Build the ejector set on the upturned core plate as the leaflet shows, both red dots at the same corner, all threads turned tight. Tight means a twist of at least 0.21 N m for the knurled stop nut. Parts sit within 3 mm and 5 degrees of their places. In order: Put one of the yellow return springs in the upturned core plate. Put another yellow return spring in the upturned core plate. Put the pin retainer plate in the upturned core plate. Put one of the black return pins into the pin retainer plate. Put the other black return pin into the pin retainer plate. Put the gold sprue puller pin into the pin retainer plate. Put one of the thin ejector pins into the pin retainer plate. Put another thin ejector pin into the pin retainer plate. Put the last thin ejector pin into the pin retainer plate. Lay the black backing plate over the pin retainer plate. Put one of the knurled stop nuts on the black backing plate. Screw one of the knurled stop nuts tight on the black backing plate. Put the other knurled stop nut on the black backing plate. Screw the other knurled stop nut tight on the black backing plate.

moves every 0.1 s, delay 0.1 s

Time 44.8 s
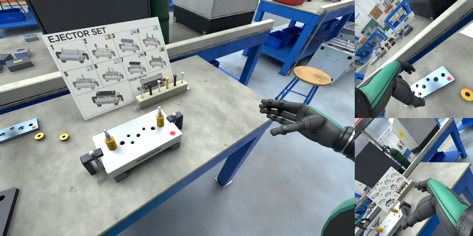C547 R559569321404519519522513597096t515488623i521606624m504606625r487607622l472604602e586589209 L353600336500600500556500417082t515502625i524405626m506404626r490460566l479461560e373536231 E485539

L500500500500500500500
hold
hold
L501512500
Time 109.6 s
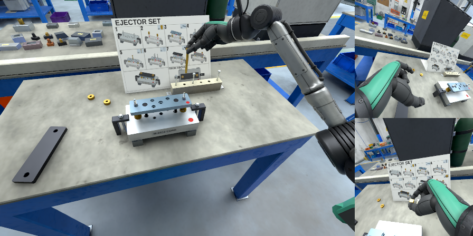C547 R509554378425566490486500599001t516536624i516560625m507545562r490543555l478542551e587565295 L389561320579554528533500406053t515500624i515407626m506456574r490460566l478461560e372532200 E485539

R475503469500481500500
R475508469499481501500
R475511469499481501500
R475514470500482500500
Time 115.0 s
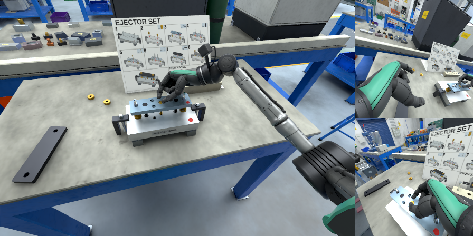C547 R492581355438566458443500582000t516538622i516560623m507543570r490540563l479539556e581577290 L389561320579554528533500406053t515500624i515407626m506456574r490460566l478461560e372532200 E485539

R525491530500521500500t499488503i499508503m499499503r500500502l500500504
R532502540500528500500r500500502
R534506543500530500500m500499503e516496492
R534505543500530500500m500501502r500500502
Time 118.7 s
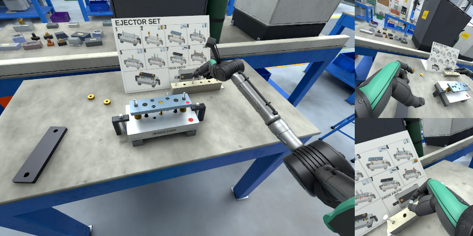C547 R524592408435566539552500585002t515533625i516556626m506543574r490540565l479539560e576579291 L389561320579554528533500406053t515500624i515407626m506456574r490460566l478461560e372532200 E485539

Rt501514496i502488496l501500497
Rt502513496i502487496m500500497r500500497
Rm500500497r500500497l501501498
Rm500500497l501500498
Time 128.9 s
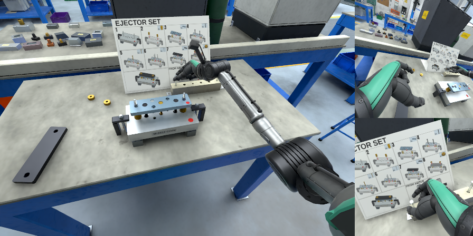C547 R504593404428566521528500596015t515526624i515568626m507543574r490540566l479540559e567580294 L389561320579554528533500406053t515500624i515407626m506456574r490460566l478461560e372532200 E485539

Rt500505500i501493500
Rt500505500i501493500
Rt500504500i501493500
Rt500504500i501493500
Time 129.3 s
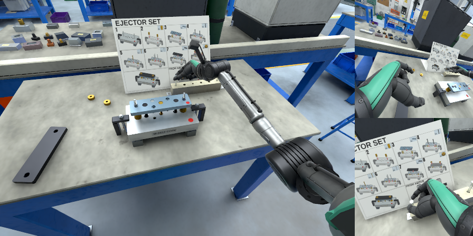C547 R504593404428566521528500596005t515531624i516560626m507544574r490540566l479540559e567580294 L389561320579554528533500406053t515500624i515407626m506456574r490460566l478461560e372532200 E485539

Rt500505500i501493500
Rt500501499i500496499
Rt501505498i501494497r500500499
Rt501510497i502490496m500500497r500500497l500500497
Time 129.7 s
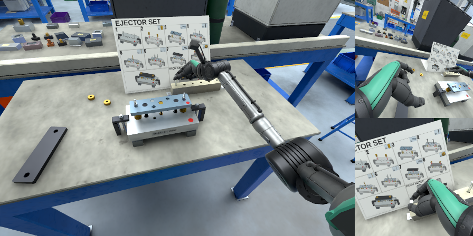C547 R504593404428566521528500596002t515532625i516555626m507544574r490540566l479540559e567580294 L389561320579554528533500406053t515500624i515407626m506456574r490460566l478461560e372532200 E485539

Rt501513496i502489496
Rt501508498i501494498m500500497r500500497
Rt501504499i500498499m500500497r500500497l501501498
Rt501502500i500499500m500500497l501501498
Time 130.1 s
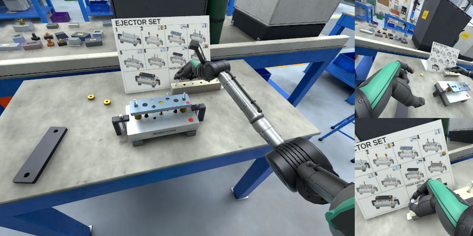C547 R504594404428566521528500596000t515536623i517551625m507544571r490540562l479540557e567580293 L389561320579554528533500406053t515500624i515407626m506456574r490460566l478461560e372532200 E485539

Rm500500497r500501498l500500498
R500499500t500504499i500497499l500500498
R500496500i500496499l500500499
R500491500
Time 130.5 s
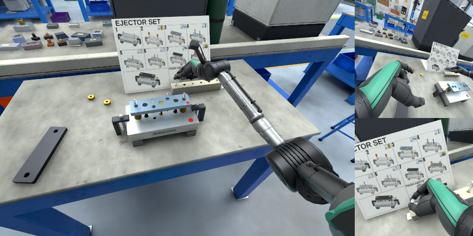C547 R504593404428566521528500596000t515536624i517552625m507544567r490541560l479540554e567580294 L389561320579554528533500406053t515500624i515407626m506456574r490460566l478461560e372532200 E485539

R501480500t501504499e504493505
R500471499500499500500e505490507
R499464494500496500500
R498460488500492500500
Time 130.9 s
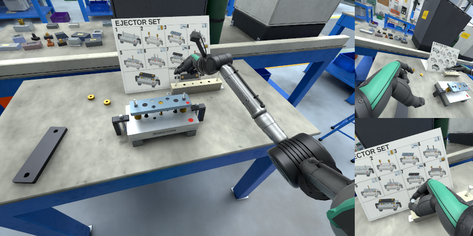C547 R504584403427566521527500596000t515536624i517552625m507544567r490541560l479540554e569577296 L389561320579554528533500406053t515500624i515407626m506456574r490460566l478461560e372532200 E485539

R497457481500487500500t501505499i501495499r500501499
R497458474500483500500t501505499i501495499m500501499l500500499
R495467469500481500500t501506498i501494497m500501498r499501498l500501499
R495480466500480500500t501507498i501493497m500500497r499501498l500501498
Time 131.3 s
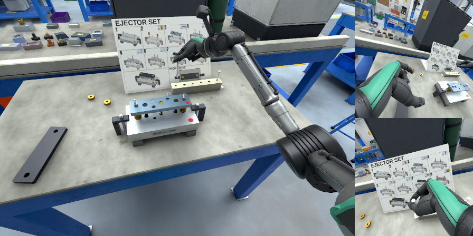C547 R502566393425566506508500600000t516537624i517551625m507544566r490542559l478540553e574572298 L389561320579554528533500406053t515500624i515407626m506456574r490460566l478461560e372532200 E485539

R494490464500480500500t501509497i501493497m500500497r500501498
R494497463499480500500i501492497r500501498
R493501462499480500500
R493501462500480501500l500500499
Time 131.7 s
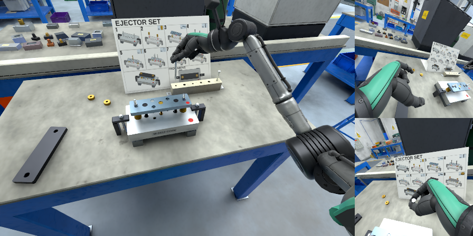C547 R499563377427566484479500598000t516539623i517550625m507545563r490543557l478541552e577573295 L389561320579554528533500406053t515500624i515407626m506456574r490460566l478461560e372532200 E485539

R493502462499480501500
R494502465499481500500
R496501478500488500500
R498500491500495500500
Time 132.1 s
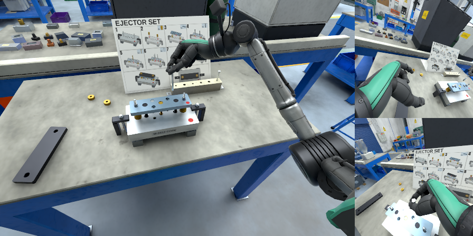C547 R496563361433566465454500589000t516539623i517550625m507545563r490543556l478541551e579575294 L389561320579554528533500406053t515500624i515407626m506456574r490460566l478461560e372532200 E485539

hold
hold
hold
R500500500
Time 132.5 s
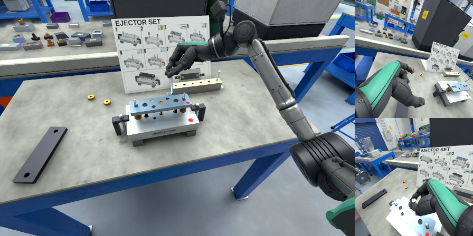C547 R496563360434566464452500588000t516539623i517550625m507545563r490543556l478541551e578575294 L389561320579554528533500406053t515500624i515407626m506456574r490460566l478461560e372532200 E485539

hold
hold
R498503499
R496505499
R495506498
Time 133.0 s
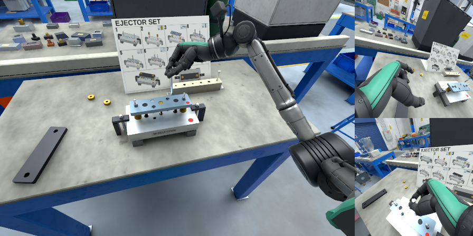C547 R496564360434566464452500588000t516539623i517550625m507545563r490543556l478541551e578575293 L389561320579554528533500406053t515500624i515407626m506456574r490460566l478461560e372532200 E485539

R495506498
R495506498
R495506498
R496507498
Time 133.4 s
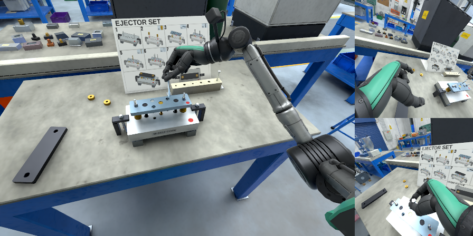C547 R493567359434566464452500588000t516539623i517550625m507545563r490543556l478541551e577577293 L389561320579554528533500406053t515500624i515407626m506456574r490460566l478461560e372532200 E485539

R498507499
R500507500
R500506500
R500504500
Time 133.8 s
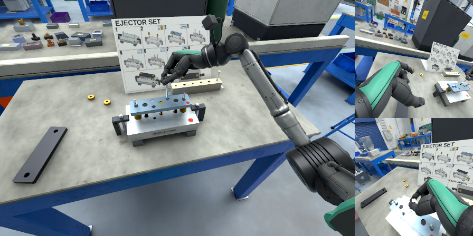C547 R493570359434566464452500588000t516539623i517550625m507545563r490543556l478541551e577578292 L389561320579554528533500406053t515500624i515407626m506456574r490460566l478461560e372532200 E485539

R500502500
R500501500
hold
hold
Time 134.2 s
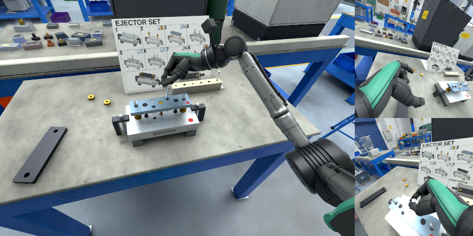C547 R492571359434566464452500588000t516539623i517550625m507545563r490543556l478541551e577578291 L389561320579554528533500406053t515500624i515407626m506456574r490460566l478461560e372532200 E485539

hold
R502503498
R503507496
R502510497
R501513499
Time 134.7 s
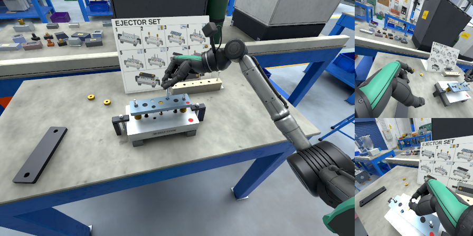C547 R493574358434566464452500588000t516539623i517550625m507545563r490543556l478541551e578579290 L389561320579554528533500406053t515500624i515407626m506456574r490460566l478461560e372532200 E485539

R501516500t500507498i501493497
R501517499t500503499i501497499
R500516499m500500501r500500501l501500501
R500514500
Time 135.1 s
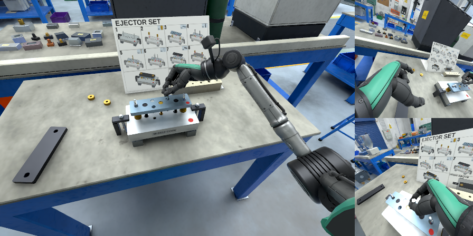C547 R493581358434566464452500588000t515538623i517550625m507545563r490543556l478541551e578582287 L389561320579554528533500406053t515500624i515407626m506456574r490460566l478461560e372532200 E485539

R500512500m500500502r500499501
R500508500t500502500i500497499r500499501l500499501
R500504500m500500502r500499502l500499502
hold
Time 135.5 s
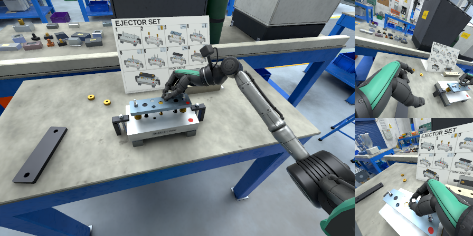C547 R493585358434566464452500588000t516538624i517551625m507544565r490542558l478540553e578583286 L389561320579554528533500406053t515500624i515407626m506456574r490460566l478461560e372532200 E485539

Rt500504499i501496499
Rt500505498i501494498m500500499r500500499l501501500
Rt500504498i501495498
Rt500501500i500499500m500500499r500500499l500500499
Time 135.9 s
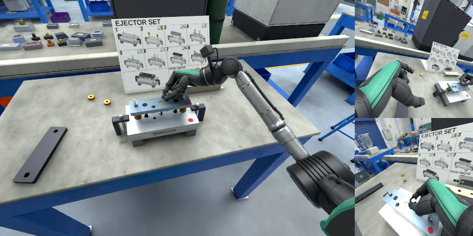C547 R493585358434566464452500588000t516538623i517550625m507544565r490542558l479541553e578583286 L389561320579554528533500406053t515500624i515407626m506456574r490460566l478461560e372532200 E485539

Rt500499500i500501500m500500501r500500501l500499500
Ri500502500r500500501
Rt500498500i500501499
R500500499t499498500i499504499
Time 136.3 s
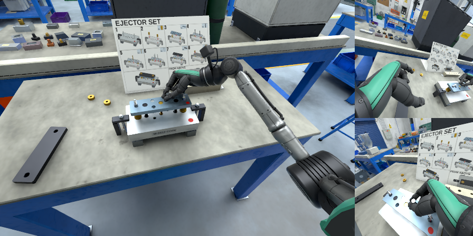C547 R493585358434566464452500588000t517537624i517551626m507544566r490542559l478540553e578583286 L389561320579554528533500406053t515500624i515407626m506456574r490460566l478461560e372532200 E485539

R500500499500500501500t499494500i499510499m500500501r500500501l500500501
Rt498485501i498519498m500499504r500499503l500500503
Rt498484501i498516500m500499505r500499505l500500503
Rt498486501i499507501m500499505r500499505l500500503
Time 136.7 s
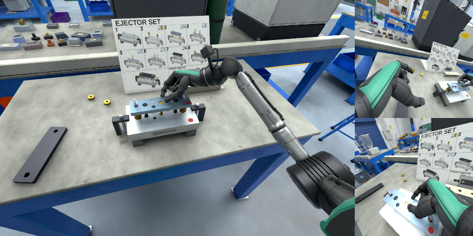C547 R493585358434566464452500588015t517526624i515568624m507544570r490541562l478540556e578583286 L389561320579554528533500406053t515500624i515407626m506456574r490460566l478461560e372532200 E485539

Rt497490500r500500502
Rm500500502r500500502l500500502
Rm500501502
Rt497498500
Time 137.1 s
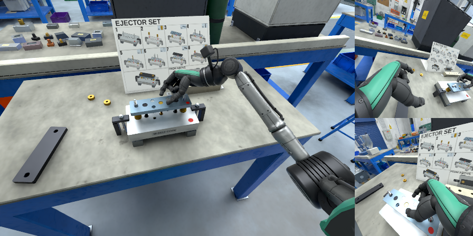C547 R493585358434566464452500588023t516518624i515568625m507544574r490540566l478540559e578583286 L389561320579554528533500406053t515500624i515407626m506456574r490460566l478461560e372532200 E485539

R500500500t497499500l501499501
Rt496501500
R501498500t496502500
R504486503500502500500t496503500
R510476508500505500500t497503500
R526483521500511500500t501504500
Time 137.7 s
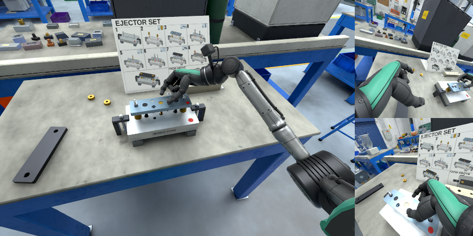C547 R494581359433565465454500589021t512520624i515568625m507544574r490540566l479539559e579581287 L389561320579554528533500406053t515500624i515407626m506456574r490460566l478461560e372532200 E485539

R541496533500518500500t503505500
R548504538500522500500
R549505539500523500500
R548505539500523499500
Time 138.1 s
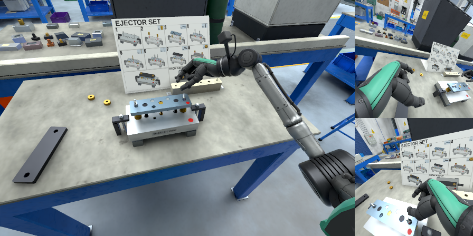C547 R512579374426565484479500598016t515525624i515568625m507544574r490540566l479539559e586579285 L389561320579554528533500406053t515500624i515407626m506456574r490460566l478461560e372532200 E485539

R547505539500523499500
R547505539500523500500
R548506539500523500500
R547508539500523499500
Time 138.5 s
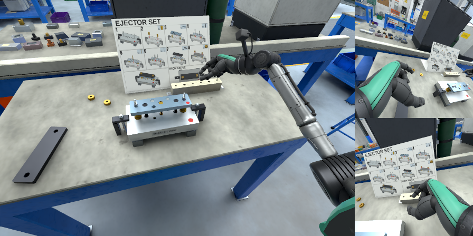C547 R533581391425565509513500599015t515526624i515568625m507544574r490540566l479539559e588578285 L389561320579554528533500406053t515500624i515407626m506456574r490460566l478461560e372532200 E485539

R546511538501523499500
R544515537501523499500
R540516535500521499500
R524510522500513500500
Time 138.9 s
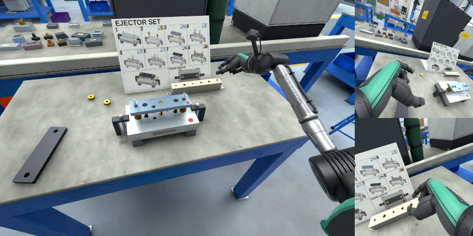C547 R553586408432566533544500590015t515526624i515568625m507544574r490540566l479539559e585576288 L389561320579555528533500406053t515500624i515407626m506456574r490460566l478461560e372532200 E485539

R509504509501506500500
hold
hold
hold
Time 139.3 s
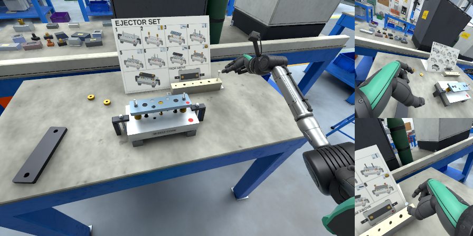C547 R558588412435565539552500586015t515526624i515568625m507544574r490540566l479539559e584576289 L389561320579554528533500406053t515500624i515407626m506456574r490460566l478461560e372532200 E485539

hold
hold
R492505502
R486510504499499499500
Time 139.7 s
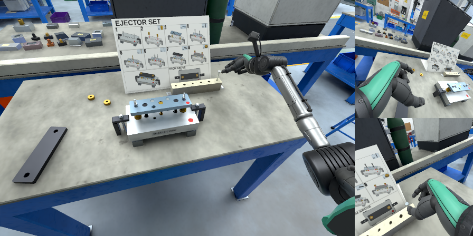C547 R557589413435565539552500586015t515526624i515568625m507544574r490540566l479539559e584577289 L389561320579554528533500406053t515500624i515407626m506456574r490460566l478461560e372532200 E485539

R487509505
R493505504500500500500
hold
hold
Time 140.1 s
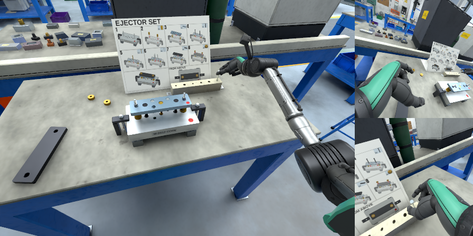C547 R553592414435566538551500586015t515526624i515568625m507544574r490540566l479539559e581577291 L389561320579554528533500406053t515500624i515407626m506456574r490460566l478461560e372532200 E485539

hold
R500500500
Rt500501500i500497500
Rt500503500i500495500
Rt500504500i500495500
Rt500504500i500495500
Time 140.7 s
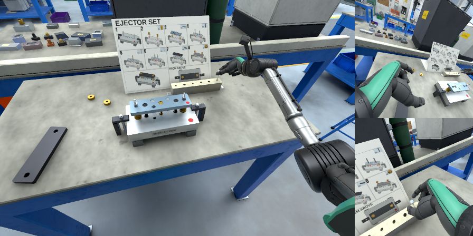C547 R553592414435566538551500586012t515528624i515565626m507544574r490540566l479539559e581577291 L389561320579554528533500406053t515500624i515407626m506456574r490460566l478461560e372532200 E485539

Rt500504500i501495500
Rt500503500i501495500
Rt500503500i501495500
Rt500504500i500495500
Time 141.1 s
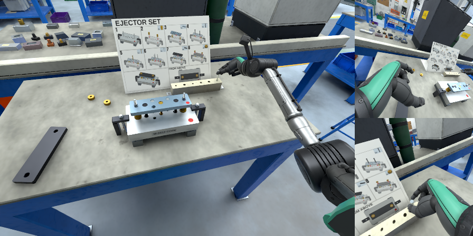C547 R553592414435566538551500586004t515532624i516559626m507544574r490540566l479539559e581577291 L389561320579554528533500406053t515500624i515407626m506456574r490460566l478461560e372532200 E485539

Rt500504500i500495500
Rt500502499i500497498
Rt500506498i501493497m500500498r500500498l500500499
Rt501511496i502489495m500500497r500500497l500500497
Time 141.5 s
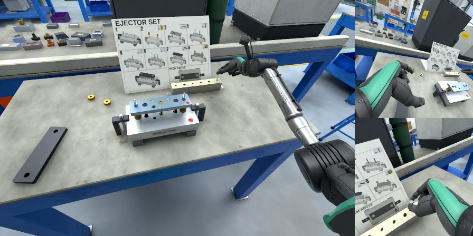C547 R553592414435566539551500586002t515533624i516556626m507544574r490540566l479539559e581577291 L389561320579554528533500406053t515500624i515407626m506456574r490460566l478461560e372532200 E485539

Rm500500497l501500497
Rt501511497m500500497r500500497
Rm500500497r500500497l501501498
Rm500500497l500500498
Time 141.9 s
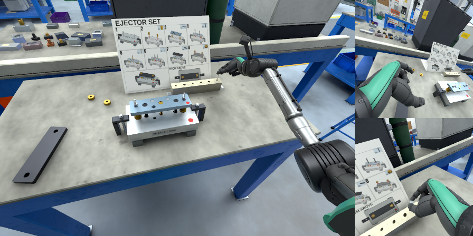C547 R553592414435566538551500586001t515534624i516555625m507544570r490540562l479539556e581577291 L389561320579554528533500406053t515500624i515407626m506456574r490460566l478461560e372532200 E485539

Rm500500497r500500497l500500498
R500499500m500500497l500500498
R500496500m500500497r500501497l500501498
R500491500e505496501
R501481500m500500497l500501499
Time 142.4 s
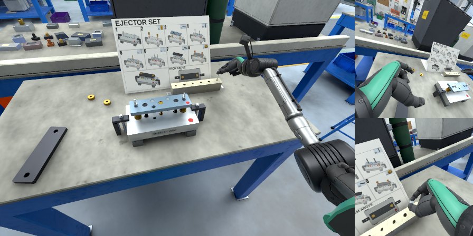C547 R553591414435566539551500586001t515534624i516555625m507544566r491541558l479540553e582576291 L389561320579554528533500406053t515500624i515407626m506456574r490460566l478461560e372532200 E485539

R500473499i502490497r499501499l500501499
R495466495500497500500
R489463490500493500500
R483461483500488500500i501489496m500501499r500501499l500501499
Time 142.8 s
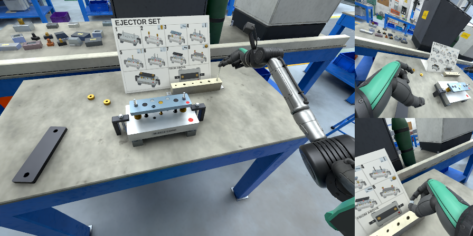C547 R551579413434566537549500587001t515534624i517556626m507544563r490542557l478541552e584572292 L389561320579554528533500406053t515500624i515407626m506456574r490460566l478461560e372532200 E485539

R478461477500485500500
R474461475500483500500
R472464473500482500500
R470471471500481500500
